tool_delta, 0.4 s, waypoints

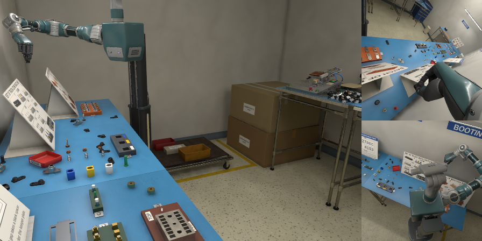R -844 136 1535, -4 100 -8, 84 -1 -54, 0, tips 15 36 124, 16 55 125, 7 45 62, -10 43 56, -22 41 51. Base. Camera 1389, 0 30 95, 100 -1 0

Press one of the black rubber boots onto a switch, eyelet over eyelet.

R500503499501500500500t501510497i502492497m500500500r500499501l501500500 B489566490
